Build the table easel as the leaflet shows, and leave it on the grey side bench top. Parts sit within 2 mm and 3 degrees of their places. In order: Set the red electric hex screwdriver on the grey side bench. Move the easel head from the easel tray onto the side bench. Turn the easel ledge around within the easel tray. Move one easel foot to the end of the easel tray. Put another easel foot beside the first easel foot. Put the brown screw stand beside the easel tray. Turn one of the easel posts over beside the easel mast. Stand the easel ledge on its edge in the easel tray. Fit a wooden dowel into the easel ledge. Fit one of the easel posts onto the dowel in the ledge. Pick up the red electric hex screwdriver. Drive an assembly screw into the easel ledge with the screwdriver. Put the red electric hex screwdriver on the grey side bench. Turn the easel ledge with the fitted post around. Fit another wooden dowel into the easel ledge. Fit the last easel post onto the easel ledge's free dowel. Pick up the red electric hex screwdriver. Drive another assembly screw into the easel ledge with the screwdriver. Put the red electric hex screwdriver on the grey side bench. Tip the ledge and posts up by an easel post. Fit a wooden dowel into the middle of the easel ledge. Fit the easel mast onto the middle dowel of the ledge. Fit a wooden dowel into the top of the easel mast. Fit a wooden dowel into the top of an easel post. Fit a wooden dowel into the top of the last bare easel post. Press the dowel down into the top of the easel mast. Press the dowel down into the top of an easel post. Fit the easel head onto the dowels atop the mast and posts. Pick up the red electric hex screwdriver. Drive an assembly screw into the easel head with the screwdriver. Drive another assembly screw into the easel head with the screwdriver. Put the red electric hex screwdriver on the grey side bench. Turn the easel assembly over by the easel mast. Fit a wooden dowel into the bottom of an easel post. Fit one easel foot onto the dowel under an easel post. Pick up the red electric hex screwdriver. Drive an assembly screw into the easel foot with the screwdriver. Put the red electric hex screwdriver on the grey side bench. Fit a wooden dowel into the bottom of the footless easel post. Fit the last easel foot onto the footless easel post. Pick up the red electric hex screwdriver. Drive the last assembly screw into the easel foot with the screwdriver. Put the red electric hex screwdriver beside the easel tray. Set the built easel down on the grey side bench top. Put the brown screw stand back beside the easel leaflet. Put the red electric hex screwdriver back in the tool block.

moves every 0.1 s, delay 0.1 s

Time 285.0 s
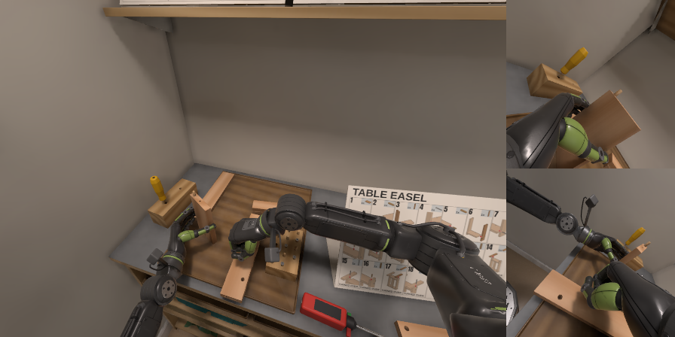C538 R490637325494600494404496529000t535565601i521542564m506540564r490538559l478537554e590594301 L458632355573500568568502427085t515503625i521402626m504403626r487403622l472404606e430634230 E487538

hold
Rt500499502i500498504m500500501
Rt499486513i500495526m500498513r500498505l500499501
Rt495462523i500513552m499510540r500498526l502496514
Rt490440520i502551556m499542556r498520555l500507541
Rt481441507i502561534m498564543r497564555l495542551
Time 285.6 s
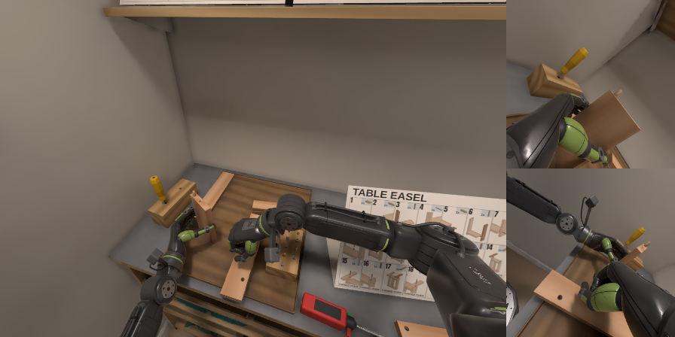C538 R490637325494600494404496529000t533539621i521544608m506542595r490534578l479533565e590594301 L458632355573500568568502427085t515503625i521402626m504403626r487403622l472404606e430634230 E487538

Rt485460498i500546506m499554518r498564532l493566531
R499499499t491482496i499522496l496551507
Rm500509499r500518497l498524494
Rl499511495
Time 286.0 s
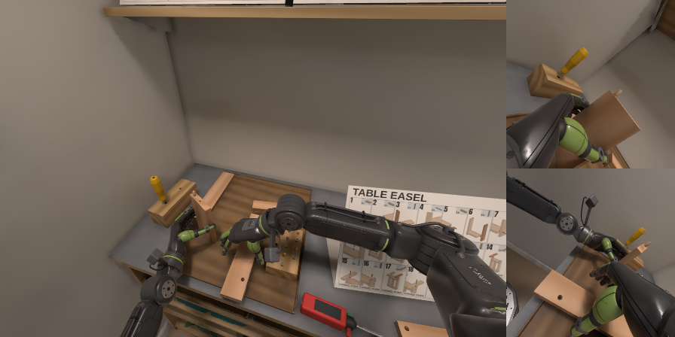C538 R490637325494600494404496529096t516489623i521603625m504604625r488600623l473596606e589594301 L458632355573500568568502427085t515503625i521402626m504403626r487403622l472404606e430634230 E487538

hold
R500500499t500508501i500496501m500495500r500496500l499495502
R500502499t500516501i500488501m500488500r500488500l500490504
R500504499i500486501m500488500r500488500l500495502
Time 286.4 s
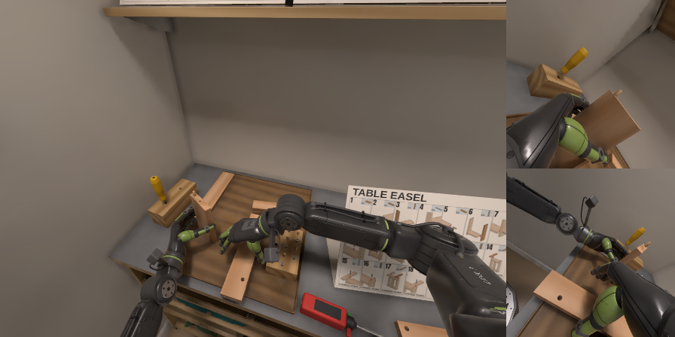C538 R490638325494600494404496529094t516493624i521602625m504603625r487603622l472596607e589595301 L458632355573500568568502427085t515503625i521402626m504403626r487403622l472404606e430634230 E487538

R500505499t499505500m500495500r500490500l500499500
R500506499501500500500t499502500i500496500m500495500
R499506499t500501500l499502499
R499505499
